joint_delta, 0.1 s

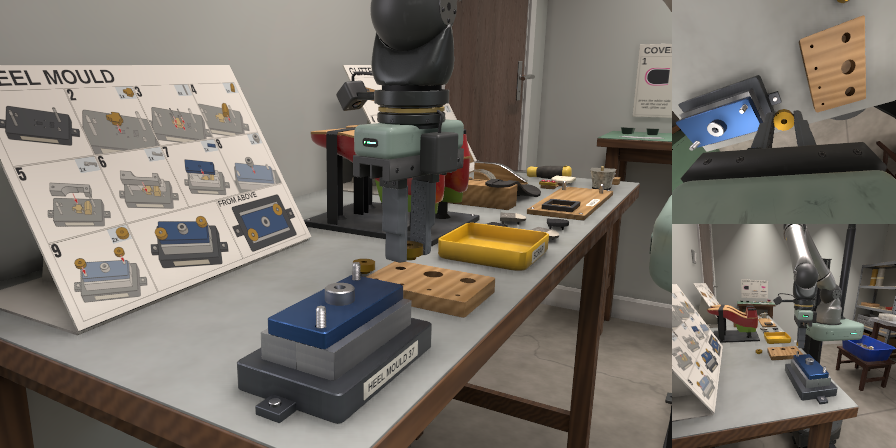R joints 86 39 56 117 -44 48 -81, 372 -299 888, 0 0 -100, -97 24 0, 27. Torso joints 498. Camera 919 -36 1060, -82 -52 -24, -54 84 -1

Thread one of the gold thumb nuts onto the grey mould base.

R421533493414502549526473
